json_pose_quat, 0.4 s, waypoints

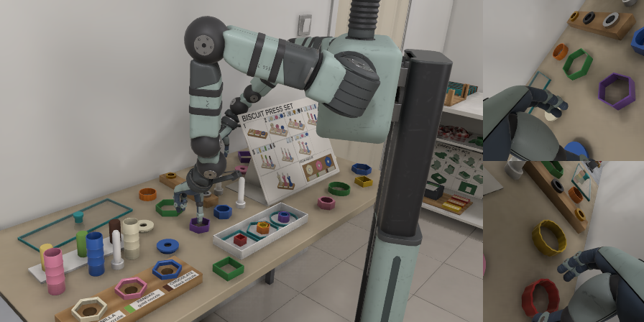R 487 -409 41, 1 1 -100, 63 78 1, 54, tips 13 6 105, 20 74 106, 5 73 106, -8 34 55. L 426 131 90, -1 0 -100, -82 57 1, 66, tips 13 0 105, 20 -79 105, 5 -79 105, -8 -34 55. Base. Camera 106 1165 681, 17 -91 -38, -98 -20 5
{"right": {"position": [0.487, -0.409, 0.041], "rotation": [0.004, 0.333, 0.943, 0.004], "gripper": 0.054, "thumb": [0.013, 0.006, 0.105], "index": [0.020, 0.074, 0.106], "middle": [0.005, 0.073, 0.106], "ring": [-0.008, 0.034, 0.055]}, "left": {"position": [0.426, 0.131, 0.090], "rotation": [0.004, 0.462, -0.887, -0.001], "gripper": 0.066, "thumb": [0.013, 0.000, 0.105], "index": [0.020, -0.079, 0.105], "middle": [0.005, -0.079, 0.105], "ring": [-0.008, -0.034, 0.055]}, "base": [0.000, 0.000, 0.000]}

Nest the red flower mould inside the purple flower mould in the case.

{"right": {"position": [0.487, -0.409, 0.021], "rotation": [0.004, 0.333, 0.943, 0.005], "gripper": 0.056, "thumb": [0.012, 0.005, 0.105], "index": [0.020, 0.074, 0.105], "ring": [-0.008, 0.034, 0.056]}, "left": {"index": [0.019, -0.079, 0.105]}}
